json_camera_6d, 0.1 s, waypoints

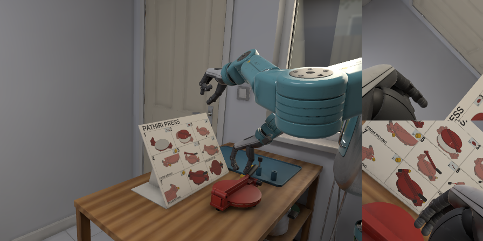R 223 179 909, -10 98 18, -74 -19 64, 23, tips 15 28 125, 21 67 126, 4 65 125. L 85 -82 818, -34 69 64, 40 72 -56, 18, tips 15 -24 124, 15 -72 126, 6 -44 74. Base. Camera 466, 4 -98 -21
{"right": {"position": [0.223, 0.179, 0.909], "rotation": [-0.661, 0.068, -0.748, -0.744, -0.188, 0.641], "gripper": 0.023, "thumb": [0.015, 0.028, 0.125], "index": [0.021, 0.067, 0.126], "middle": [0.004, 0.065, 0.125]}, "left": {"position": [0.085, -0.082, 0.818], "rotation": [0.851, -0.069, 0.520, 0.402, 0.724, -0.561], "gripper": 0.018, "thumb": [0.015, -0.024, 0.124], "index": [0.015, -0.072, 0.126], "middle": [0.006, -0.044, 0.074]}, "base": [0.000, 0.000, 0.000]}

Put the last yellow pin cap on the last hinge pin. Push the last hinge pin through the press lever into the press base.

{"right": {"position": [0.223, 0.179, 0.909], "rotation": [-0.653, 0.068, -0.754, -0.751, -0.186, 0.634], "gripper": 0.031, "thumb": [0.014, 0.019, 0.126], "index": [0.020, 0.077, 0.127], "middle": [0.004, 0.059, 0.120]}, "left": {"position": [0.085, -0.082, 0.819], "rotation": [0.851, -0.072, 0.520, 0.403, 0.724, -0.559], "gripper": 0.018, "thumb": [0.015, -0.024, 0.124], "index": [0.015, -0.072, 0.126], "middle": [0.006, -0.044, 0.074]}, "base": [0.000, 0.000, 0.000]}
